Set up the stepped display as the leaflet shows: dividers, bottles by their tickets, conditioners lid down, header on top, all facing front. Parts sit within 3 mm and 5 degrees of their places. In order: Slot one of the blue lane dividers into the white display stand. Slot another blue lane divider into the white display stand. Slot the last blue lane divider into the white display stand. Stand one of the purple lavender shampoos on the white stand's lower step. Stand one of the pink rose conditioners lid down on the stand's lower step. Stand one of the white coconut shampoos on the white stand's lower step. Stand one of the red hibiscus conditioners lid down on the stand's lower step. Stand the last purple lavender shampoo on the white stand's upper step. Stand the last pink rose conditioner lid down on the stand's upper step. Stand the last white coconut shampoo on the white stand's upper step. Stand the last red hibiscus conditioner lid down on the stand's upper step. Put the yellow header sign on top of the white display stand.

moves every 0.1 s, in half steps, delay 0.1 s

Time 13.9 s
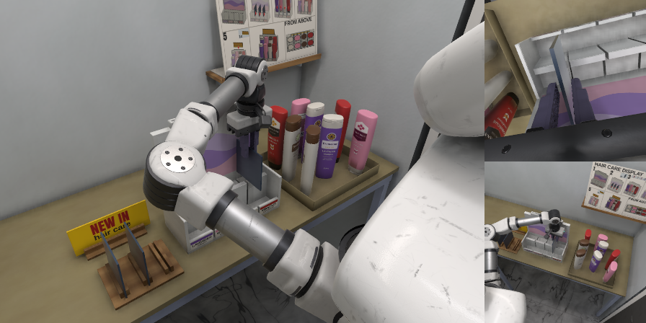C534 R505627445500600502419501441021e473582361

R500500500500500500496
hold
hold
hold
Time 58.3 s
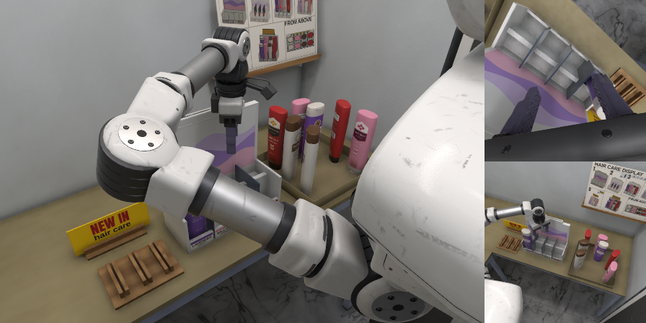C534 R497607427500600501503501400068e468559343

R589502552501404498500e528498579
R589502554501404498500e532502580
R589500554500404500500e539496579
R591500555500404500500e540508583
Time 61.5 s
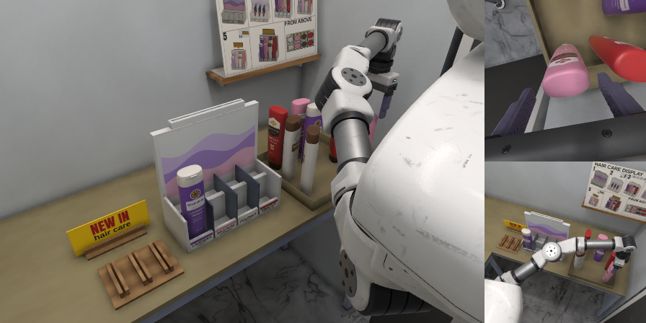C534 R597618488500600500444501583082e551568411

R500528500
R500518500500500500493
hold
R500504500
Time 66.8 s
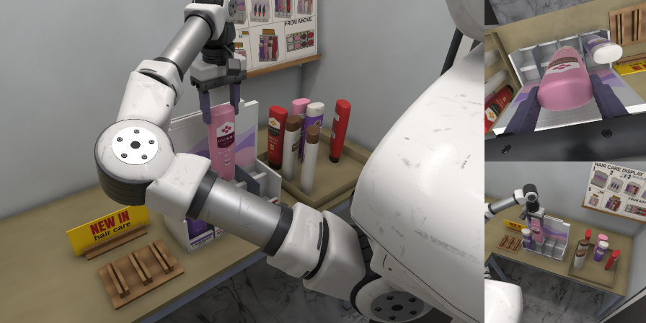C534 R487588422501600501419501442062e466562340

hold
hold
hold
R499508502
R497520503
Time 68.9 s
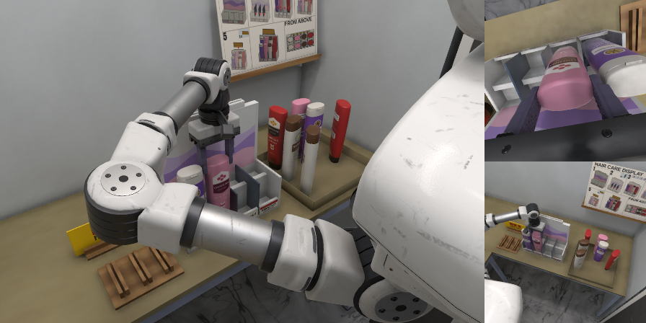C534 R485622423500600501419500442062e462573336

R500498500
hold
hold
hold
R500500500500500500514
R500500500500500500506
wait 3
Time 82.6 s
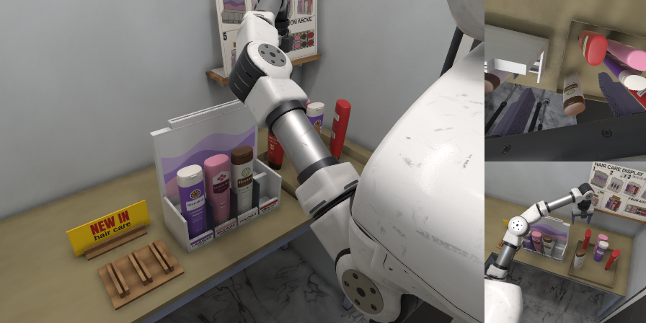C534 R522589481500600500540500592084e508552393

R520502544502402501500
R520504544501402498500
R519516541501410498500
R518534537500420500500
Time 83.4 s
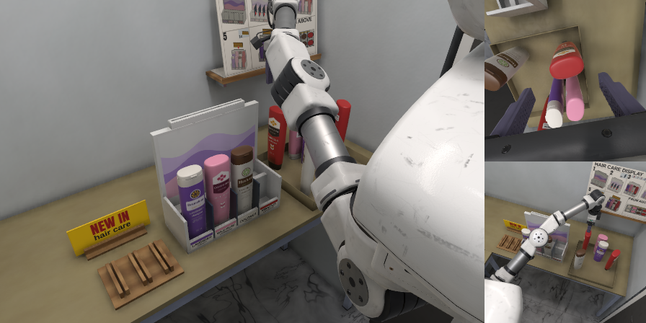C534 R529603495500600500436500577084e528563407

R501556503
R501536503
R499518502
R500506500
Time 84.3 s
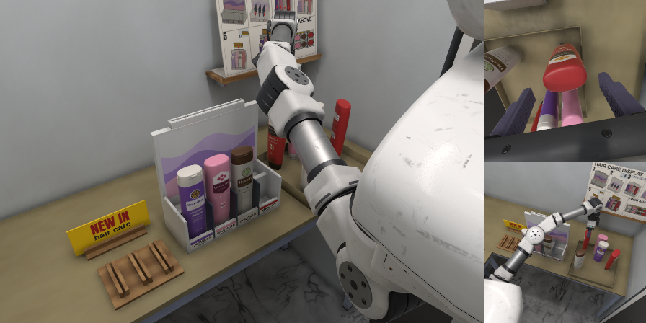C534 R529613496500600501434499575084e521566406

R500538500498498499500
R498544499
R498540499
R500528500500500500493
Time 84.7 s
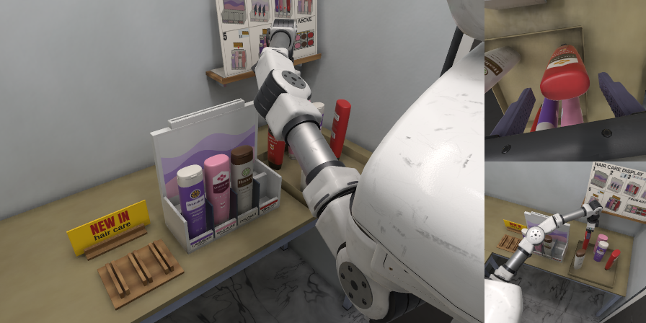C534 R529620496501600500433500574084e519568406

hold
R500504500
R500500500500500500493
R500500500500500500493
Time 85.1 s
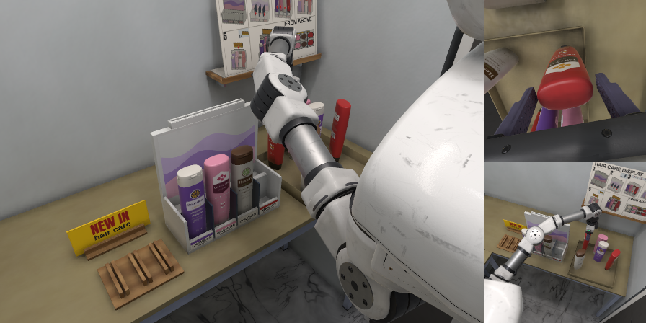C534 R529623496500600500433500574077e518570406

R500500500500500500493
R500500500500500500493
R500500500500500500493
R500500500500500500493
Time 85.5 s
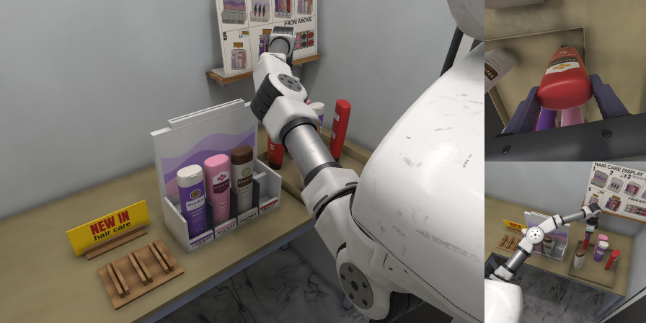C534 R529623496500600500433500574062e518570406

hold
R500498500500500500493
R500488500500500500504
R500472500
R501450498500504500500
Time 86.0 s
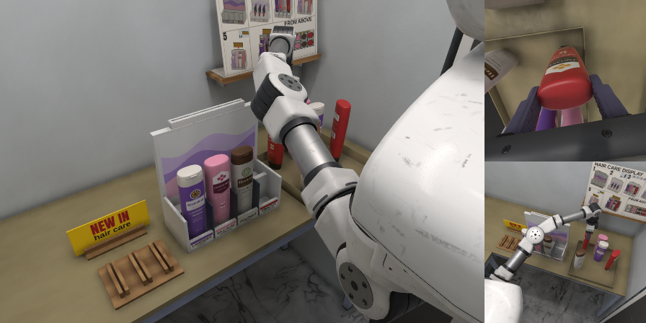C534 R529622496500600500433501574062e518569406

R501436498500510500500
R501440498500528500500
R501452498500550500500
R499458497502574501500
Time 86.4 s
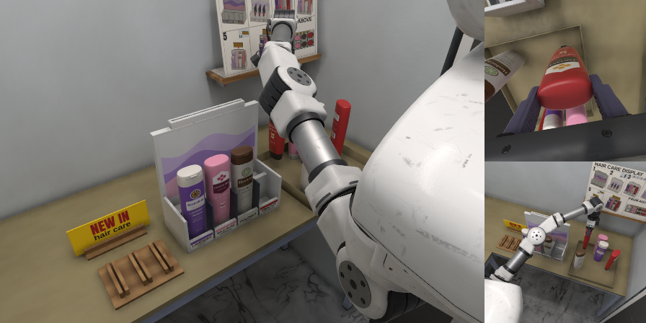C534 R529612496501600499443501582062e522566407

R501454498503588499500
R501448498503596499500
R501448498500596500500
R500454500502588501500
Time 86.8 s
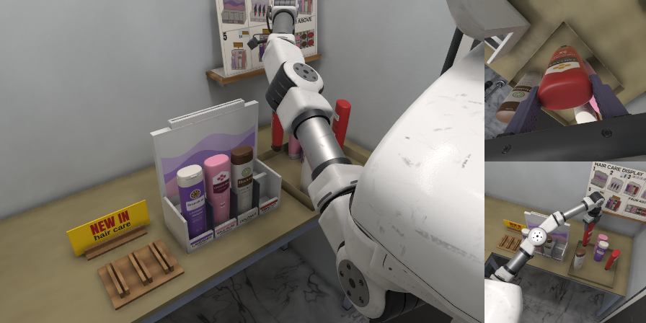C534 R529603495501600500501500600062e526564407

R503460499502578501500
R500462496502574501500e555500512
R501460492500584500500e555502508
R502462488502592501500e525488503
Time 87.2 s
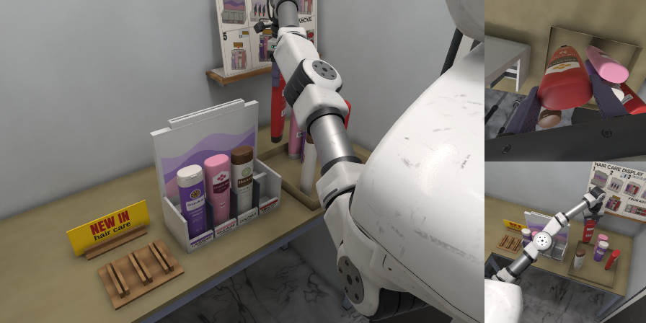C534 R529594495501600500560499580062e538564409

R499466487501594503500e474476488
R496472482499592502500e438472477
R499476474500594500500e416466467
R501484464501594498500
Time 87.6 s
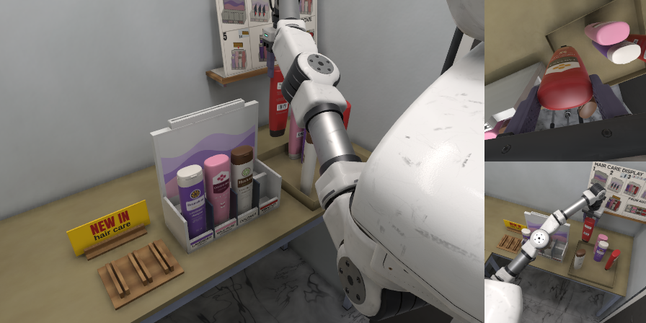C534 R529588492500600500594500535062e533560407

R499492457500596500500
R500494453500598500500
R501498451500598500500
R502498449500598500500
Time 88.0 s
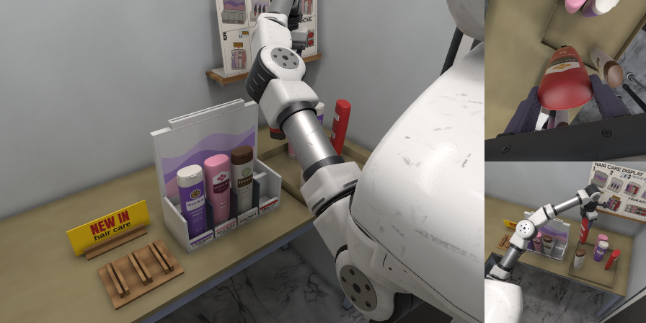C534 R529587483500600501595501468062e515555399

R502498449500598500500
R501498451498598499500
R501498451498598499500
R501500451500598500500
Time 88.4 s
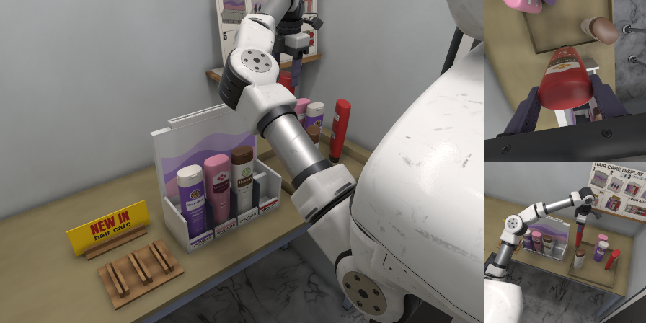C534 R529587473500600501554501416062e503553391

R500500449500598500500
R500498449500598500500
R501498451500598500500
R501498451499596502500
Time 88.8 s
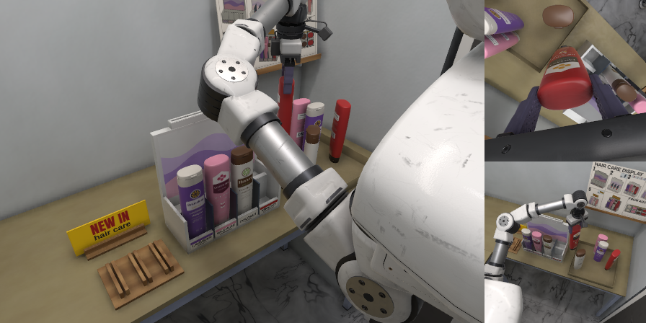C534 R529587462501600501480502402062e492555384

R500498453499592502500e471508474
R495498456500584500500e472504472
R479500452500570500500e464508465
R463500450500556500500e460512459
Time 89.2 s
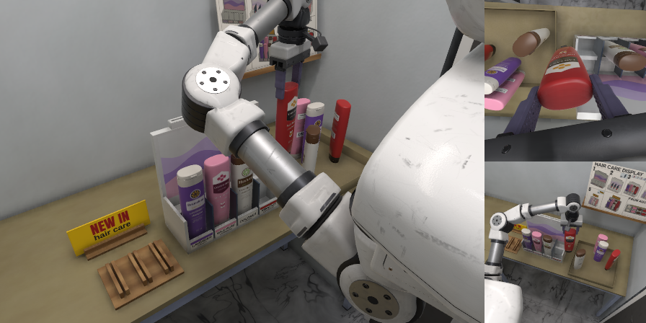C534 R529587454501600501433501426062e488557380

R449500453498534499500e459512455
R446500461498516499500
R457500473
R472500483
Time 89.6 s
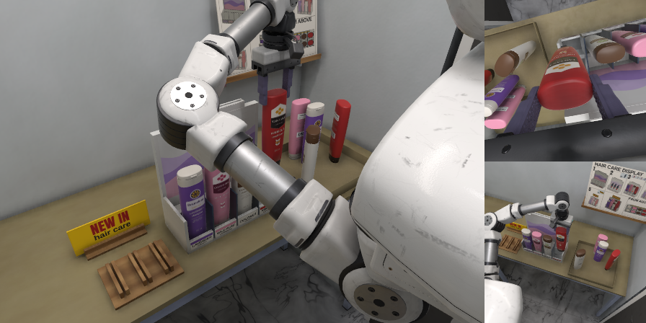C534 R519588445501600501418501442062e480559371

R488498493
R497498497
hold
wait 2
R497508501
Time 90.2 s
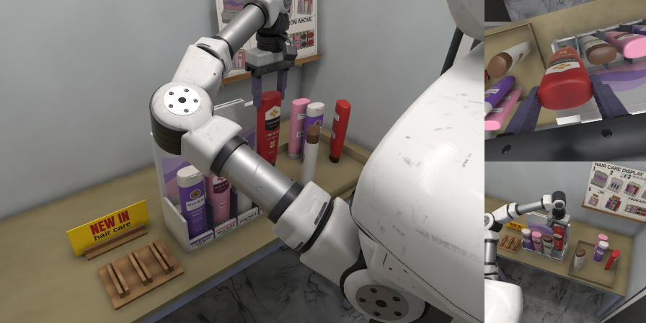C534 R517588444501600501419501442062e477560368

R495518502
R492532504499500502500
R493540506497500501500
R494552504
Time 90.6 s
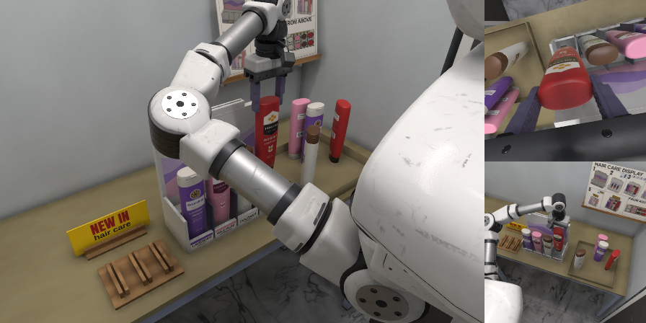C534 R516593444500600501419500442062e477561368

R497560501
R498564499
R500564500
R499566502
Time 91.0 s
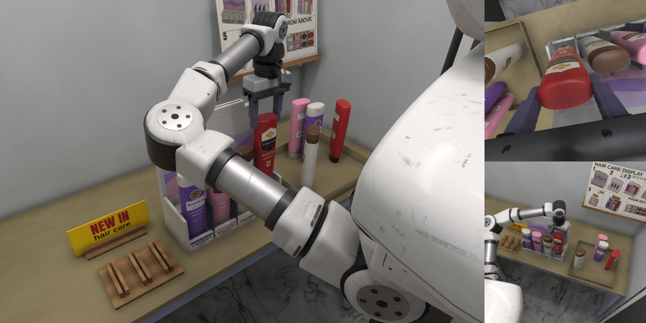C534 R515605445500600500419500442062e474567368

R500564500
R500556500
R501544498
R500530500
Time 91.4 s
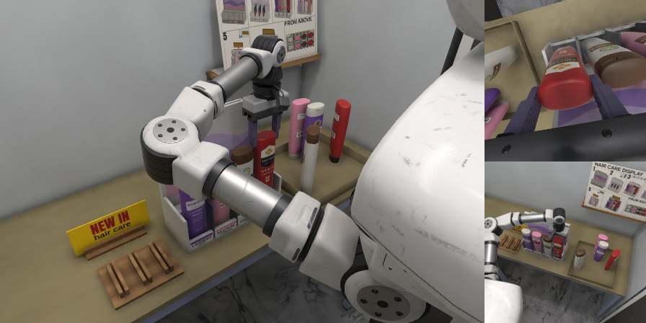C534 R515619445500600500419500442062e472575368

R500520500
hold
hold
R500502500500500500514
R500502500500500500506
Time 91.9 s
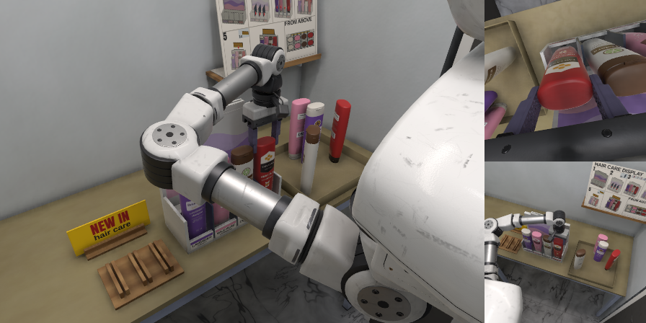C534 R515621445500600500419500442062e472576368

hold
hold
hold
hold
R500498500
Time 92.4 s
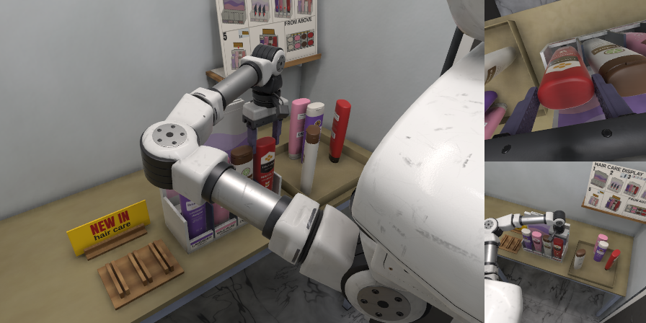C534 R515622445500600500419500442068e471576368

R500486500
R500468500
R501446496
R503436492
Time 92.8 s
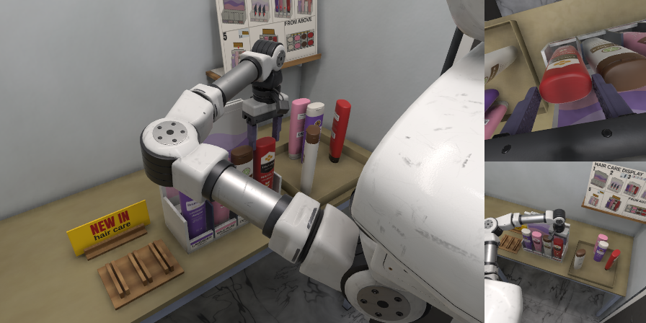C534 R515618445500600500419500442068e472575368

R506442477
R511458459
R515478444
R518492440
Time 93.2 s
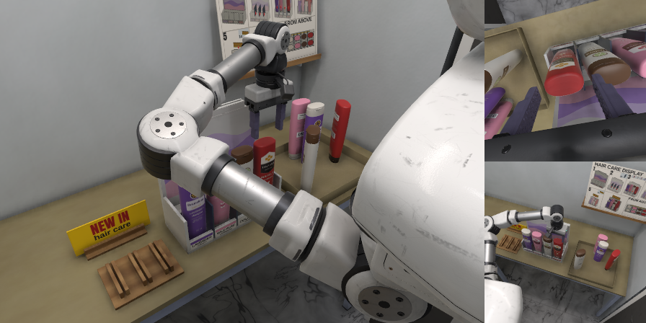C534 R517607437500600500419500442068e471568363

R514500452
R509500469
R504500484
hold
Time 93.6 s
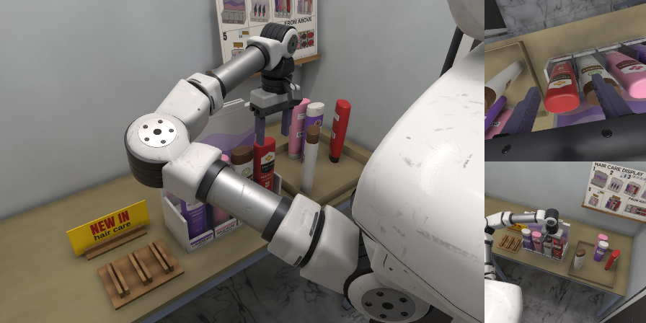C534 R519607430500600500419500442068e469568359

hold
hold
B503497499
B513490496
B525481493
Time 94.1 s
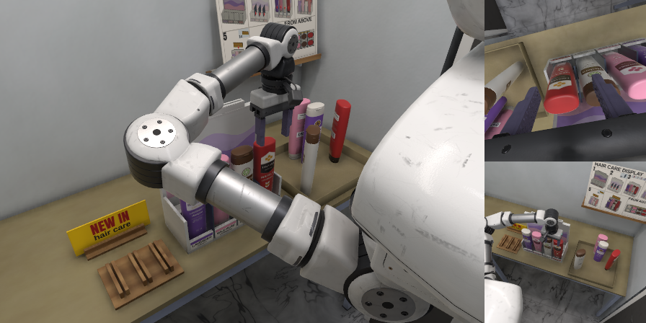C534 R520606432500600500418500442068e469568361

B533475490
B531475491
B521483494
hold
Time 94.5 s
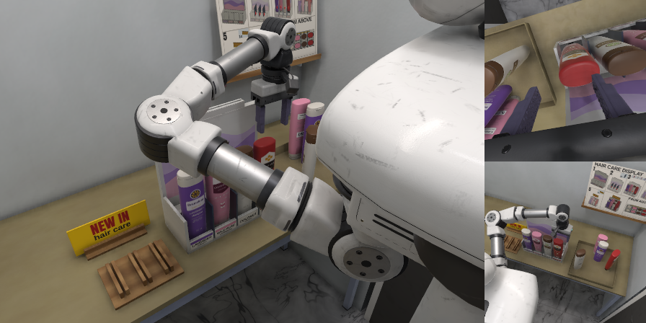C534 R521607448500600499417500444068e469568376

hold
hold
hold
hold
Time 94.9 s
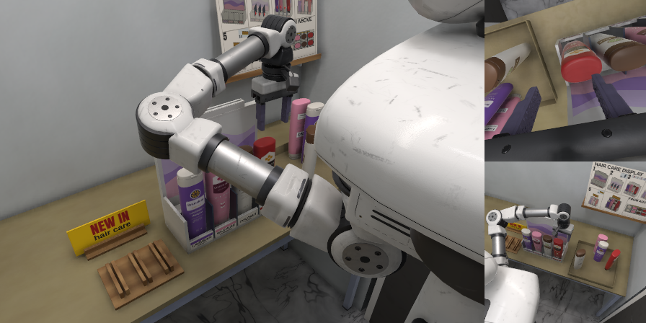C534 R521607448500600500417500444068e469568378

hold
hold
R507498509
R517500523
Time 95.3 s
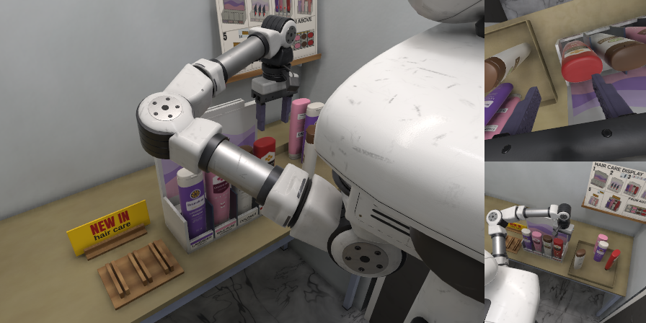C534 R521607449500600500417500444068e469568378

R534502547500502500500
R548502567
R561502582502502501500
R567504591502502501512
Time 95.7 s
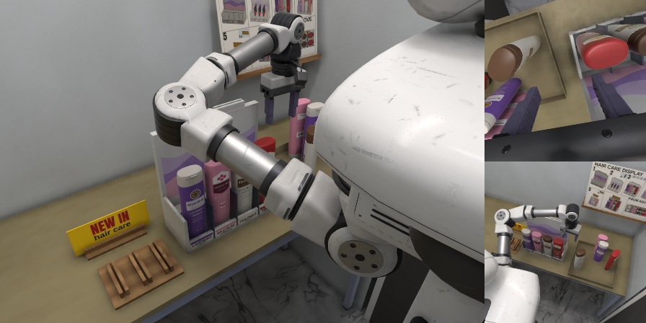C534 R528607459500600499417500445068e474568387

R568504593502504501500
R567504595
R568504593503504499500
R570504594
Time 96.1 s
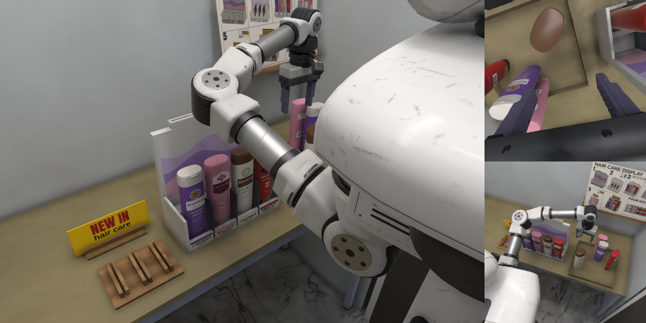C534 R543608480500600500415500447080e492567409

R567506591
R564508588502502501500
R552512573
R540516558502502501500
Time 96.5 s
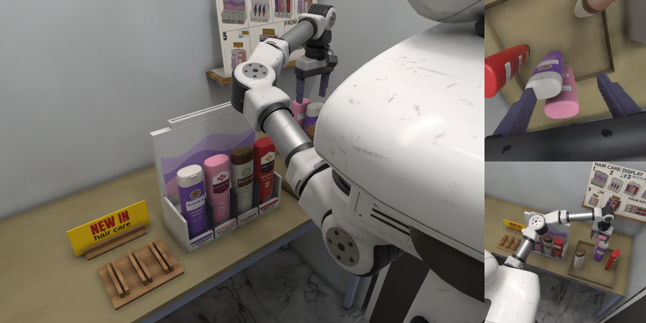C534 R556609497500600500414500448080e511569421

R523518536
R514516520
R504510508
hold
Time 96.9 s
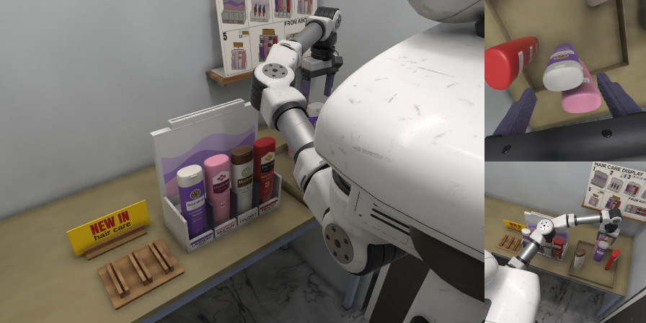C534 R559612502500600501414500449080e517570424

hold
R500500500
hold
R502506501
R503518499500502500500
R503532499
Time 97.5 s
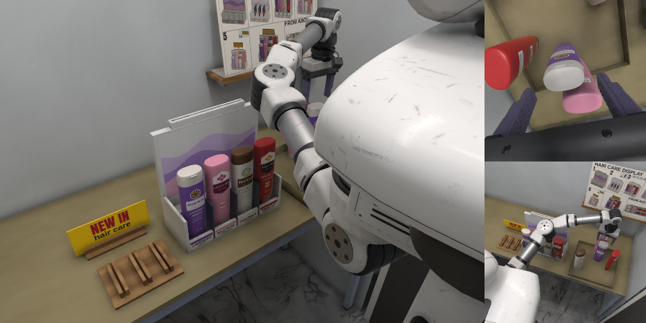C534 R559613503500600501414501449080e516571425

R502544501
R499544502
R500536500
R500520500
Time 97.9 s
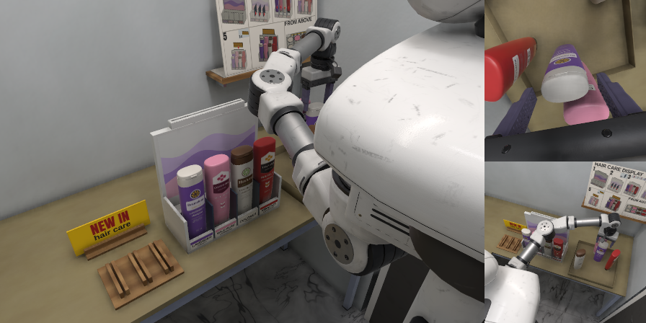C534 R559620503500600501414500449080e515574425

R500508500
hold
R500500500501500498493
hold
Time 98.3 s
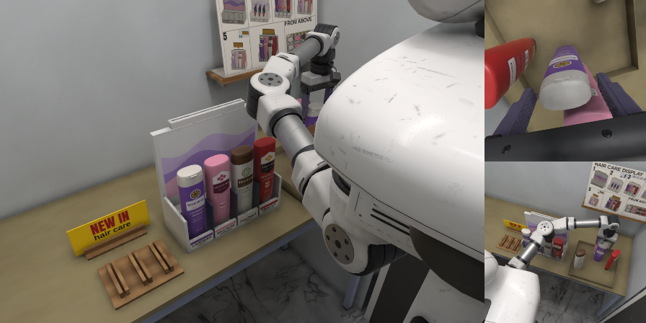C534 R560623503500600501414501449080e514576425

hold
hold
R500500500500500500493
hold
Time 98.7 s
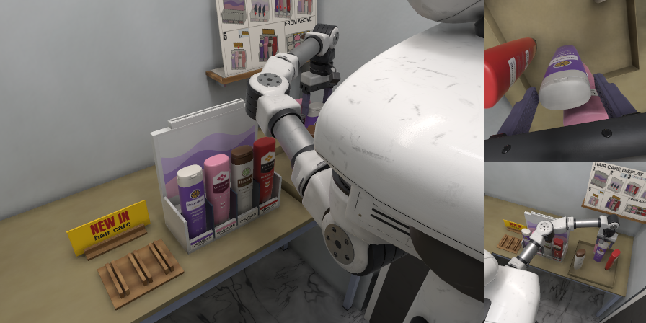C534 R559623503501600501414501449066e514576425

R500500500500500500493
hold
R500500500499500502493
hold
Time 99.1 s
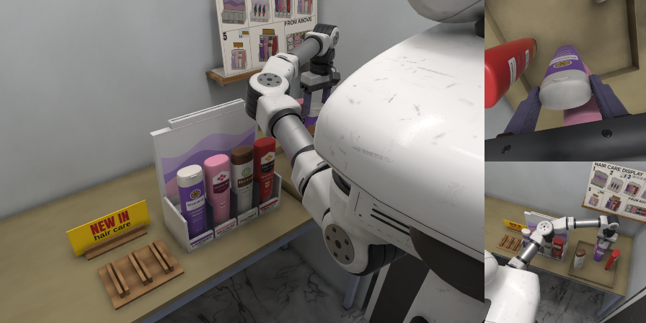C534 R560623503501600501414501449062e514576425

R500498500
R498488499500500500504
R498472499
R500442500
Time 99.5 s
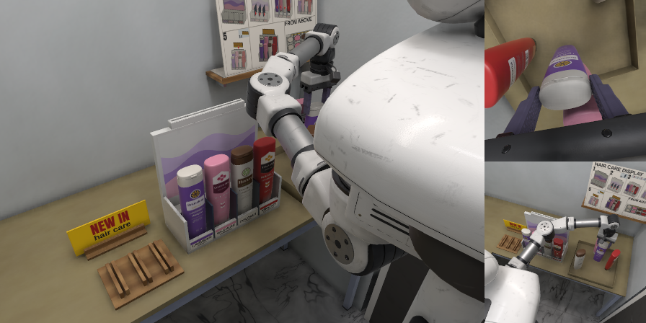C534 R559621503500600501414501449062e515575425

R503416499
R501394496500498500500
R496386492500496500500
R486392480
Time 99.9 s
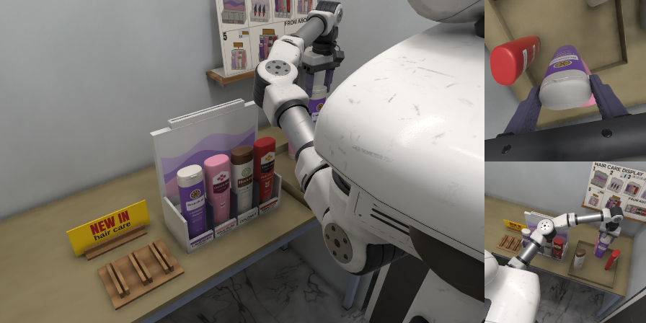C534 R559602502500600500414500448062e520566424

R476406468501496498500
R459432451500496500500
R446454437500494500500
R434478424
